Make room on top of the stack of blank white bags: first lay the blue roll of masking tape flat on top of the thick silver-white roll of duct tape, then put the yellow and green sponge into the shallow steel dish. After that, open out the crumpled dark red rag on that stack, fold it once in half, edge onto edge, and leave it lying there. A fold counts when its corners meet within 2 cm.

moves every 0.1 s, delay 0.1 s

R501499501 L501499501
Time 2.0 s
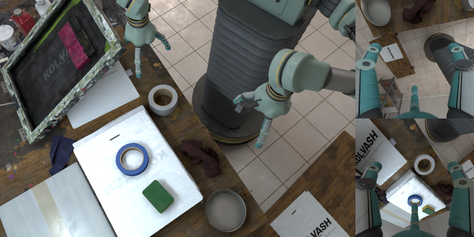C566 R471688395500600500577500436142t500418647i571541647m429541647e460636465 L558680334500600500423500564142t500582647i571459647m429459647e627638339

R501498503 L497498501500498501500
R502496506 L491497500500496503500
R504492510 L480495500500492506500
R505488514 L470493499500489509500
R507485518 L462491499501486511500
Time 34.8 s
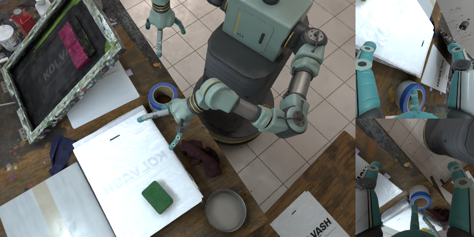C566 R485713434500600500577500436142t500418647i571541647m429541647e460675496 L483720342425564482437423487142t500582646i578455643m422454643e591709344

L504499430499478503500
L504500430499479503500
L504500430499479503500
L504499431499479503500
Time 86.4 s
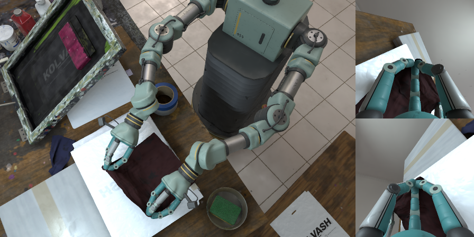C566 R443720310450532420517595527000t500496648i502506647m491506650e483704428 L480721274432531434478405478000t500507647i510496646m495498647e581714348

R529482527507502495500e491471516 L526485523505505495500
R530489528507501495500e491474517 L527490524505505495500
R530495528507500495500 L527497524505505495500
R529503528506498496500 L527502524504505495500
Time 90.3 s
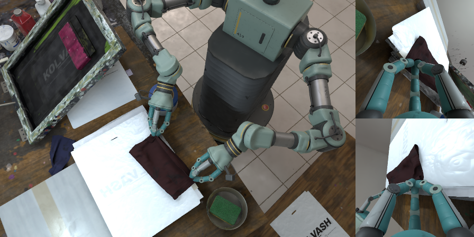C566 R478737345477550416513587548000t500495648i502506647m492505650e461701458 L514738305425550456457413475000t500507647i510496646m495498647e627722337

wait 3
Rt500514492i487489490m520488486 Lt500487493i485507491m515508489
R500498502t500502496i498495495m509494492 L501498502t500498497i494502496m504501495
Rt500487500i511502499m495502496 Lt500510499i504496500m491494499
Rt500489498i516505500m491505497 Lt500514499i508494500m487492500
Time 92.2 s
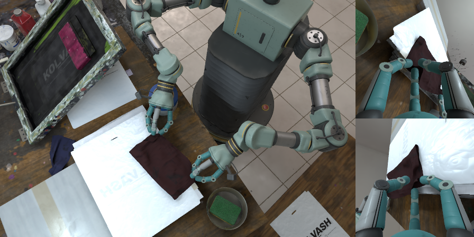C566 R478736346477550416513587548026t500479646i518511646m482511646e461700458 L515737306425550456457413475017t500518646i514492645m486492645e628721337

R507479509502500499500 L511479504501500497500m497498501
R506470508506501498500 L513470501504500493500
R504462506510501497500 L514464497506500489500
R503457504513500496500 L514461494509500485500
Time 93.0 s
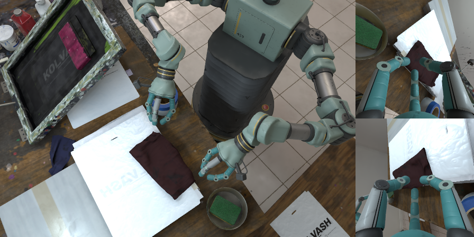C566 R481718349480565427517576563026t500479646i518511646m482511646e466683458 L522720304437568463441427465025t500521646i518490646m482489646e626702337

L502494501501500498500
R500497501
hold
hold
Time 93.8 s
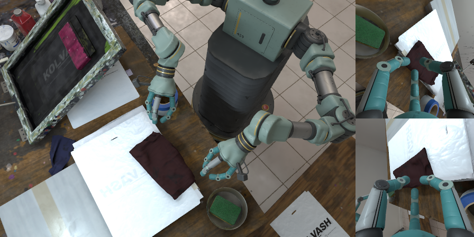C566 R481716349480567428518575564026t500479646i518511646m482511646e468680458 L523718304439571464439429464025t500521646i518490646m482489646e625699338

R504495500t500481500i517509500m483510500 L502495503t500519500i516490500m484491500
R506493500t500475500i522512500m478513500 L503493504t500524500i521487500m478488500
R506492499t500473500i524514500m476514500 L504492504t500526500i524486500m476486500
R507493499t500473500i525514500m475514500 L504492504t500527500i525486500m475486500
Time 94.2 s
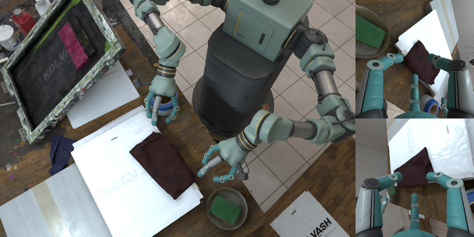C566 R482715349480567428518575564067t500457646i535520647m464521646e468679457 L524717305439571464439429464065t500542647i535480647m465480647e625698338

R506493499t500474500i525515500m475514500 L504492504t500524500i525486500m475486500
R507493499t500473500i521512501m479512501 L504492505t500527500i525486500m475486500
R506493499t500483500i517510499m484510499 L504492505t500516500
R505494500t500492500 Lt500509500m491494499
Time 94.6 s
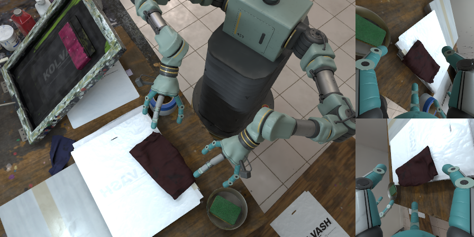C566 R484713348480567428518575564135t500423647i565537648m435537647e470678456 L525715306439571464439429464135t500575647i566462648m434462648e626697338

Rt500496499 L502496503t500506499
Rt500498500m498501500 Lt500504499
Rt500499500 Lt500502500
hold
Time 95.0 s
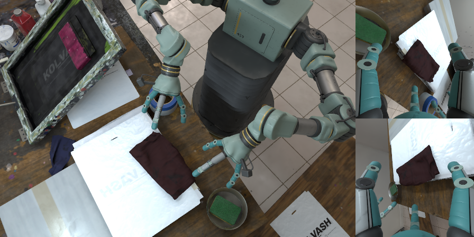C566 R485712348480567428518575564142t500417646i571541647m429541646e470677456 L526714306439571464439429464142t500583646i571459647m429459647e627696338

Lt500499500
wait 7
L494502504t500494500i495503500m505503500
L487506506499499501500t500487500i490506500m510506500
L479510509m510506500
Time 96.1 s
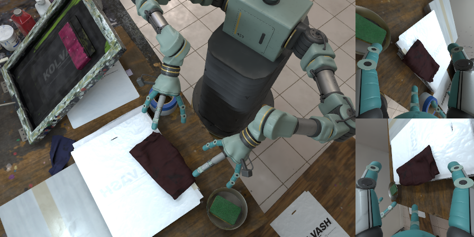C566 R485712348480567428518575564142t500418647i571541647m429541647e470677456 L525714306439571464439429464142t500581647i570460647m430459647e627696338

L475512510499498502500t500491500i492505499m509506500
L473513511t500494500i492505499m509506499
L473513511499498502500t500495500i491505500m509505500
L473513511t500495500i496502500m504502500
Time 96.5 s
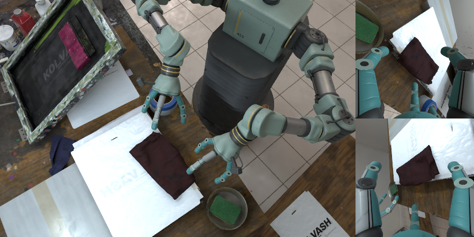C566 R485712348480567428518575564142t500418647i571541647m429541647e470677456 L518718308439570463441428464117t500567647i558467647m443467647e621698338

L473514511499498502500t500494500i496502500m504502500
L473513510t500503500i497501500m503502500
L473514510499498502500t500498501i490505500m510506500
L476514509t500497500i498501500m501500500
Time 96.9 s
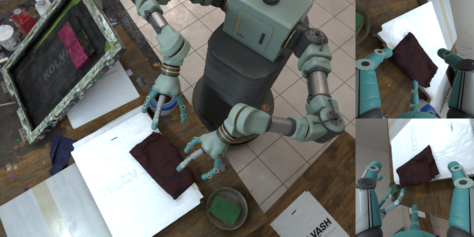C566 R485712348480567428518575564142t500418647i571541647m429541647e470677456 L509723311438568461443427463104t500561647i552470647m449471647e614701338

L480515507499498501500t500498500m501500500
L486515505t500497499m496498500
L491515503
L495514502
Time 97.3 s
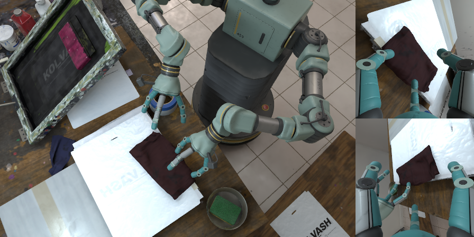C566 R485712348480567428518575564142t500418647i571541647m429541647e470677456 L502728313438567459444426463099t500560647i549472647m452472647e607703339

L498512500
hold
L500504501
hold
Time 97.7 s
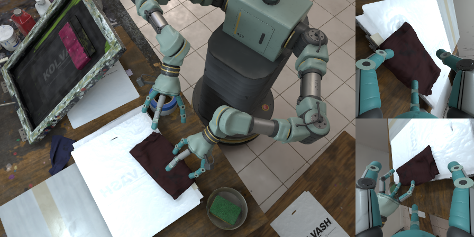C566 R485712348480567428518575564142t500418647i571541647m429541647e470677456 L501733313438567459444426462099t500558646i550471647m450471647e606706339

hold
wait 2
L500500501
L500501501
L500502501
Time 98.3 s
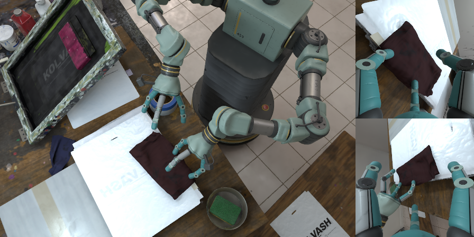C566 R485712348480567428518575564142t500418647i571541647m429541647e470677456 L501733313438567459444426462099t500558646i550471647m450471647e606706339

L501503501
L501503501
L501503501
L501503501
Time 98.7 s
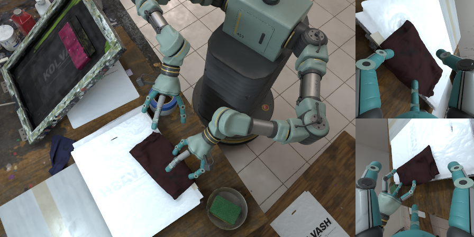C566 R485712348480567428518575564142t500418647i571541647m429541647e470677456 L500734313438567459444426463099t500558646i550471647m450471647e606707339

L501503501
hold
hold
L500501501i501498500m500499500
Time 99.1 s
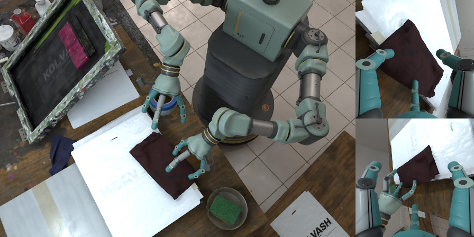C566 R485712348480567428518575564142t500418647i571541647m429541647e470677456 L501735313438567459444426463099t500558646i550472647m450472647e607708339

hold
L500499501
Li501497500m500498500
hold
hold
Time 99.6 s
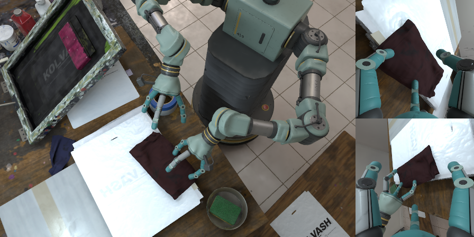C566 R485712348480567428518575564142t500418647i571541647m429541647e470677456 L501735313438567459444426463099t500558646i550472647m450472647e606708339

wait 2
Li502497499
Lm499498499
L500499499500501500500
L499499498500502500500i501497500
L498499497500503500500
L498499497499503501500m500499500
L498499497500503501500
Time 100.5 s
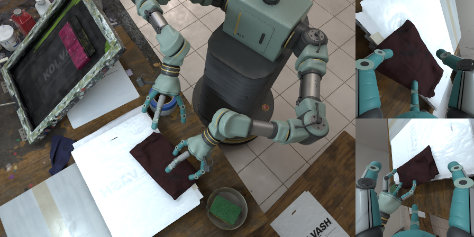C566 R485712348480567428518575564142t500418647i571541647m429541647e470677456 L500735313438567460444426463101t500558646i551470646m449470646e606708339

L498500497500503500500i500498501
L498500496500503500500m501500501
L498500497i500498501
L498500498i500498500
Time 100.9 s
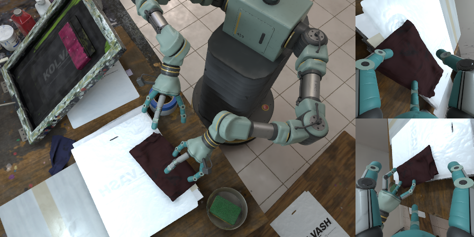C566 R485712348480567428518575564142t500418647i571541647m429541647e470677456 L500735311436567462442426465101t500558646i551471647m449470646e606708339

hold
Li500498500
hold
hold
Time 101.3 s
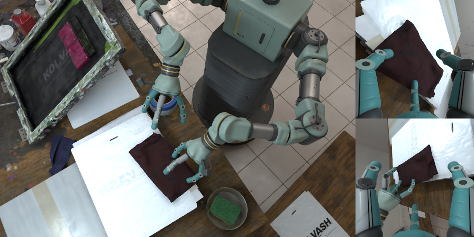C566 R485712348480567428518575564142t500418647i571541647m429541647e470677456 L499735311436567462442426466100t500558646i550471647m450471647e606709339

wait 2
L502493502t500493500i494503500m506504500
L505488503t500488500i490506500m510506500
L510487505499499502500i490506500m510506500
L515491506498498503500t500493500i490506500m510506500
L518498506498497503500t500492500i490506500m510506500
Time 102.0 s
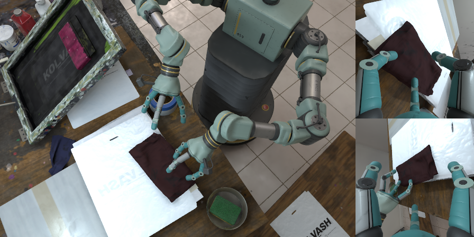C566 R485712348480567428518575564142t500418647i571541647m429541647e470677456 L501733311436566462443425466079t500547646i542476647m459476647e607707339

L518502506498497503500t500489500i490506500m510506500
L518504505498497503500t500489500i489506500m511506500
L517504505497497504500t500488500i490506500m510506500
L518504505497497504500t500495500i495503500m505503500
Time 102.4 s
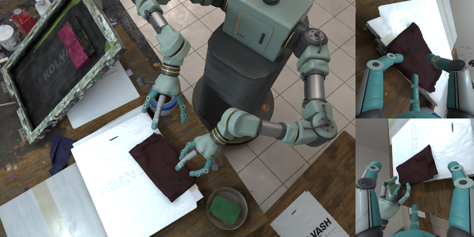C566 R485712348480567428518575564142t500418647i571541647m429541647e470677456 L506733313435563458447423466054t500536647i530483647m471483647e613709338

L517503506498497503500t500495500i496503500m504502500
L518504506498497503500t500499500i497502499m503502499
L517504506498497503500t500494498i492505497m508505497
L517505505498497503500t500498500i497501499m503502499
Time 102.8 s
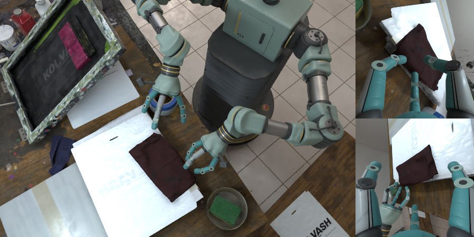C566 R485712348480567428518575564142t500418647i571541647m429541647e470677456 L512735314434559454451420467041t500530646i525486646m476486646e619711337

L517504505498497503500t500494499i493504498m507504498
L517504505498497503500t500501501i503498501m496498501
L517504506497497503500t500501501
L517504506497497503500i505497502m495497502
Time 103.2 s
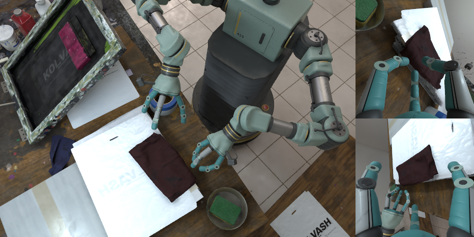C566 R485712348480567428518575564142t500418647i571541647m429541647e470677456 L517737315433556451455417467033t500526646i520488645m480488645e625714336

L516503506498497503500
hold
L506500503
hold
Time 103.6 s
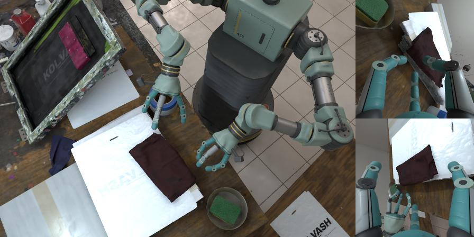C566 R485712348480567428518575564142t500418647i571541647m429541647e470677456 L522738317433553448458415467040t500528647i524486647m476486647e630716336

hold
hold
Lt500510501i496502501m504502501
Lt500513502
Lt500513502
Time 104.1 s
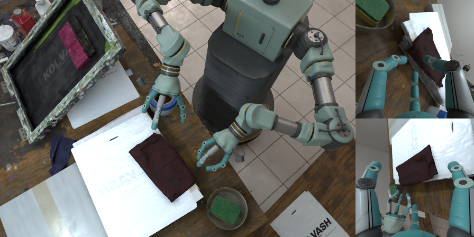C566 R485712348480567428518575564142t500418647i571541647m429541647e470677456 L522738317433553447458415467041t500533647i523487647m477487647e630716337

Lt500512501i496502501m504502501
Lt500510500i496502501m504502501
Lt500509499i496502500m504502500
Lt500509499i495503499m505503499
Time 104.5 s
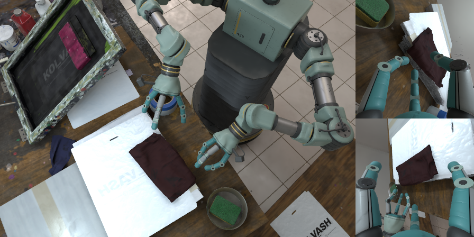C566 R485712348480567428518575564142t500418647i571541647m429541647e470677455 L522738317433553447458415467045t500547649i519489649m481489649e630716337

Lt500509499i494504499m506504499
Lt500509499m506503499
Lt500506499i495503499m505503499
Lm503502499
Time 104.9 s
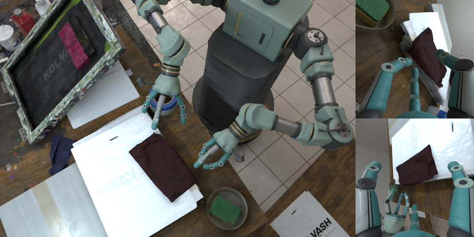C566 R485712348480567428518575564142t500418647i571541647m429541647e470677455 L522738317433553447458415467042t500558647i513493648m488493648e630716337

hold
hold
L499505498499501501500
L499511496499503501500
L498518493499504501500
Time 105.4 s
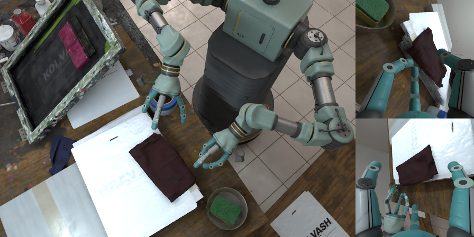C566 R485712348480567428518575564142t500418647i571541647m429541647e470677456 L522738317433553448458415467040t500560647i511494647m489494647e630716337

L498520491499505501500
L497521491499505501500
L497521491499505501500
L495518491500505500500
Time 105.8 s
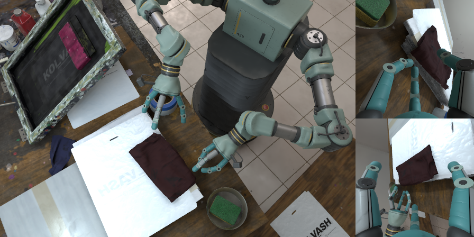C566 R485712348480567428518575564142t500418647i571541647m429541647e470677456 L521744314430552450458414470040t500560647i511494647m489494647e632721337

L494515492500504500500e496509501
L492510492e493504500
L491505494
L490501495
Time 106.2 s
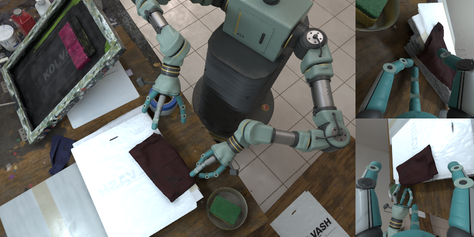C566 R485712348480567428518575564142t500418647i571541647m429541647e470677456 L519750311428551454457414472040t500560647i511494647m490494647e632724337

L490498496
L490498496
L491498496
hold
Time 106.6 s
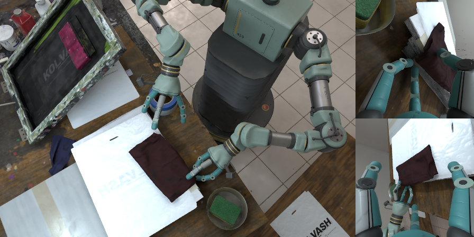C566 R485712348480567428518575564142t500418647i571541647m429541647e470677456 L516751309428551454457414472040t500560647i511494647m490494647e629724337

L496498499
hold
hold
hold
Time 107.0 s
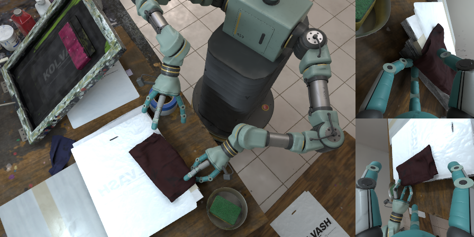C566 R485712348480567428518575564142t500418647i571541647m429541647e470677456 L514751308428551454457414472040t500560647i511494647m490494647e627725337

L500496502
L499494503
L499491504
L500489504
L502488504
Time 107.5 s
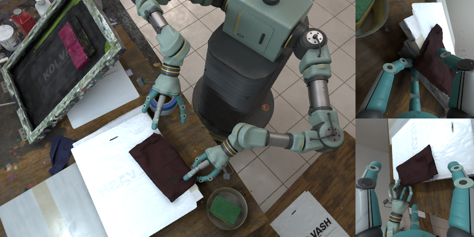C566 R485712348480567428518575564142t500418647i571541647m429541647e470677456 L514750308428551454457414472040t500560647i511494647m490494647e627724337

L502488503
L503488503
L502487502
L502487502
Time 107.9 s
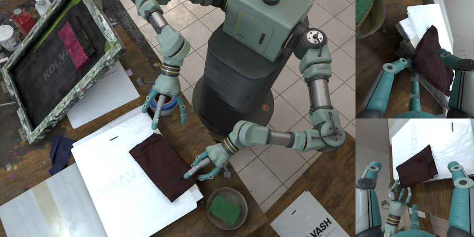C566 R485712348480567428518575564142t500418647i571541647m429541647e470677456 L514746309428551454457414473040t500560647i511494647m490494647e627722337

L501487502
hold
hold
hold
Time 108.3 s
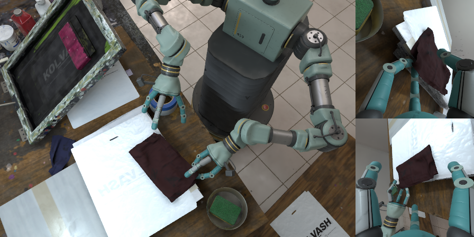C566 R485712348480567428518575564142t500418647i571541647m429541647e470677456 L515743309428551454457414472040t500560647i511494647m490494647e627720337

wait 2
Lt500486500i495503498m505503498
Lt500488500
Lt500491502
Lt500492501
